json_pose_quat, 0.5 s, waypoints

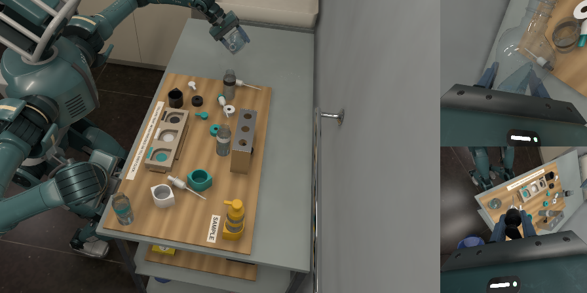R 370 -350 325, -15 59 -79, 23 80 56, 29. L 572 417 184, 70 -10 -71, -71 -26 -66, 61. Base. Camera 681 -761 1004, -9 63 -78, 98 18 3
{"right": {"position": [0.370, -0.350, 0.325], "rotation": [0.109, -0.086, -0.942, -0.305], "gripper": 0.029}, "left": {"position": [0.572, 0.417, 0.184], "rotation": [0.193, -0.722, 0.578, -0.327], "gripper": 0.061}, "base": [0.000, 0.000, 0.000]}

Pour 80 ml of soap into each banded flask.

{"right": {"position": [0.369, -0.350, 0.325], "gripper": 0.000}, "left": {"position": [0.574, 0.422, 0.142], "rotation": [0.317, -0.680, 0.623, -0.222], "gripper": 0.051}}
